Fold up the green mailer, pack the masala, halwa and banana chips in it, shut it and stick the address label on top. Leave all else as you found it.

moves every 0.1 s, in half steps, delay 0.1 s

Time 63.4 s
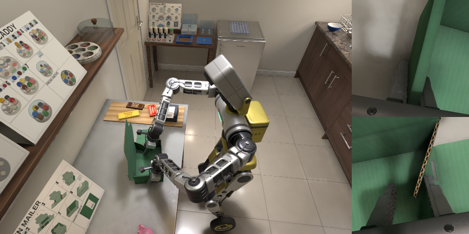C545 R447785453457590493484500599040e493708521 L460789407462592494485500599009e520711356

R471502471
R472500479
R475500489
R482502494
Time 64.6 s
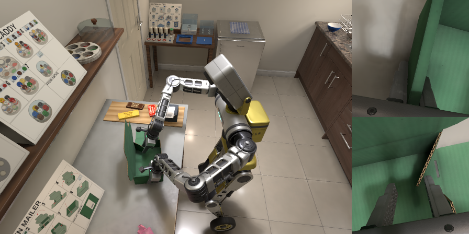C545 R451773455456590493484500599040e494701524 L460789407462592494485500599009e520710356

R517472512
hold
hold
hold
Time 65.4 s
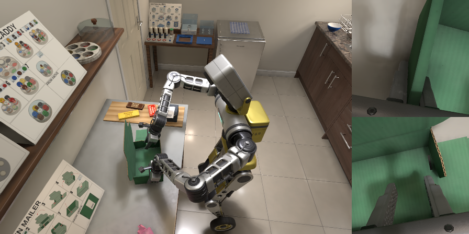C545 R453770456457590493484500599040e495699527 L460789407463593494485500599009e520710356

R502502500
hold
hold
R509478533491498489460
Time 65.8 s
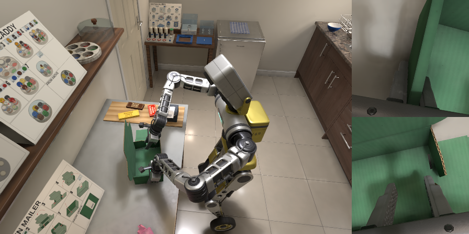C545 R454770457458590492484501599040e495699527 L460789407463593494485500599009e520710356

R515460568480494480500
R511470588474494477500
R505492591474494477500
R501504593476492478500e553522598
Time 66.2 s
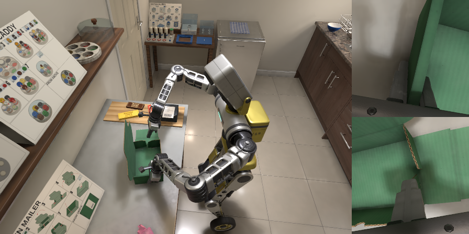C545 R456764473472593476482520596000e503700550 L460789407463593494485500599009e520711356

R499508594476492478500e552526582
R499512594476494478500e550532567 L498504500506500505500
R499518594476494478500e547532555 L498504500510498505500
R501524593478494478500e540530542 L498504500512498505500
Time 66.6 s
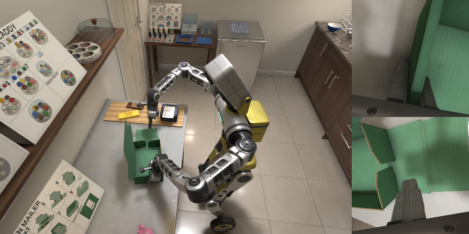C545 R456767494489590458482540590000e514706566 L460789407462592497484497599009e521711355

R503530589478494478500e531534529 L498502500514500505500
R503538587476492478500e522534518 L498502500514500505500
R502546579476492480500e510536505 L498504500512500505500
R504564545479496484500e495538491 L498504500508500505500
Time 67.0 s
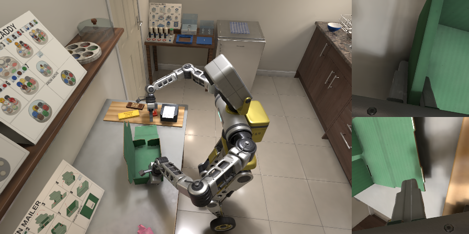C545 R457775513506581442486558580000e519714570 L460789407461592505484488598009e524712352

R505576507485498490500
R508556463
R510524437
R508500442 L498504502496500504500
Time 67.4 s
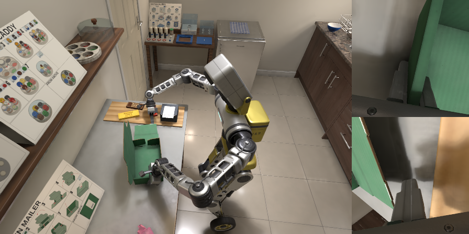C545 R459786507510577437488564576000e517720567 L460789406461592505484488598009e525712352

R501490466 L498504502490500501500
R497478468 L497504510492500501500
R493470469500498500518 L497504512494502503500
R487464469 L497502512494502503500
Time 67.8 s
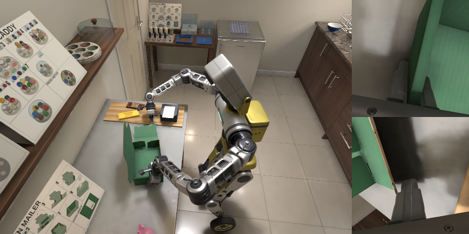C545 R458782502510577436488564576002e515719566 L460789405463593496483498599009e521711355

R483464470500500500538 L497502512496504504500
R479464466498500500500e482484482 L497502512498504504500
R480468454498500500514e474482475
R481478450 L498502518
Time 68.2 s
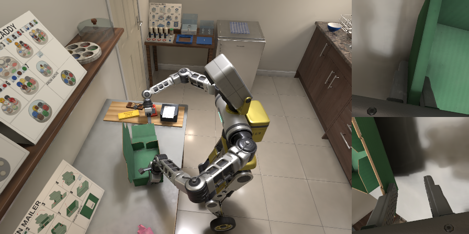C545 R454773497511577437487564575053e511715562 L460789405464593492481501598009e520711356

R483490448498502500509
R479498446495504506500
R479500444491506509500
R484500440489504513500
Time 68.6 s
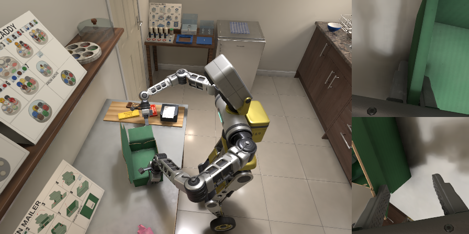C545 R452770486509573432484568571062e508716558 L460789405464593491479501598010e520711357

R488500439490504515500
R491502433494504518500
R493506425498504520497
R495520425504504520500e484494478
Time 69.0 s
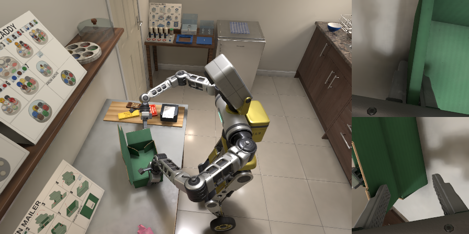C545 R450769472499570428475569568058e507718556 L460789407463593493482501598009e520711357

R491508449510506523497
R494506461518508524500
R493510469524510522500
R494512479523508516500
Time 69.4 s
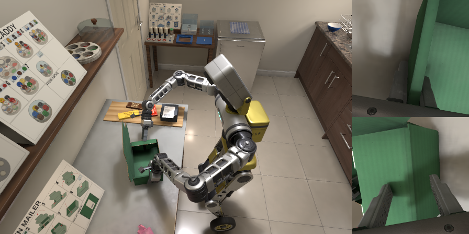C545 R449771465485576437469557576055e504712552 L460789407463593493482501598009e520711357

R495512489519508512500
R496514496517508510500
R496516498519508510494
R498520498525510511500
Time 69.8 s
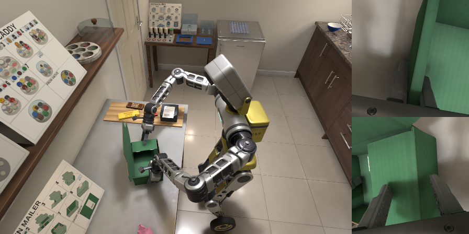C545 R448773463475582449469544585049e501706548 L460789407463593493482500598009e520711357

R500526500531512509495
R500530504533514507500e479468444
R499532506534516505495
R501532508532514505500
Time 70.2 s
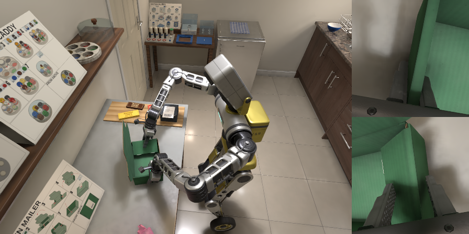C545 R448780464465590475477518596040e497699537 L460789407463593493483500599009e520711357

R501534512530512505495
R499534514526512505500
R499532512520510502500
R499528508
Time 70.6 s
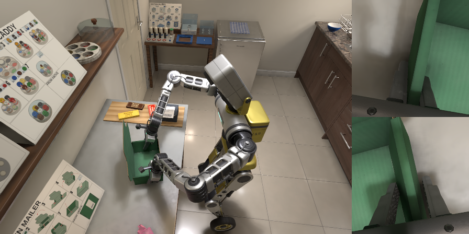C545 R448785465461592492484502599035e495700528 L460789407463593494484500599009e520711357

R499522506
R497516508
hold
R497508510504500500465
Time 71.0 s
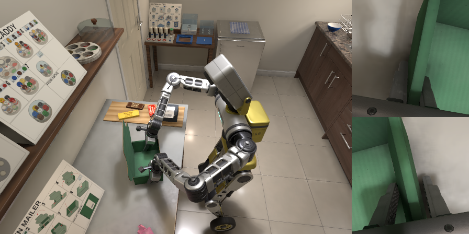C545 R448788465461592492484502599035e495701527 L460789407463593494484500599009e520711357

hold
hold
hold
R500508498502502498500
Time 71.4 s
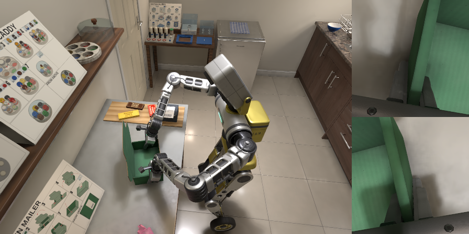C545 R448788467461592493483500599009e495701528 L460789407464593494483500599009e520711357

hold
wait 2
R500516498500502498508
R500524500
R500532500e497514490
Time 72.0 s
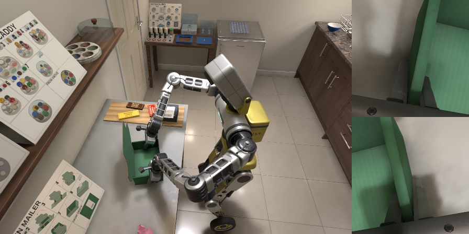C545 R448788467461592493483500599009e495701527 L460789407464593493483500599009e520711357

R500536502500502498508e497514490
R500540504500502500500e497526494
R500546504e498534500
R498546504
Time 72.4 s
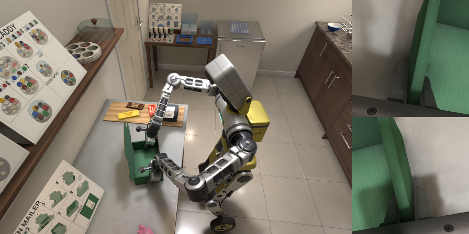C545 R448789467462592493483500599010e494703527 L461789407464593493483500598009e520711357

L494502501
hold
hold
R498522504 L494500501
R503504508500504504500 L495500506499506506500
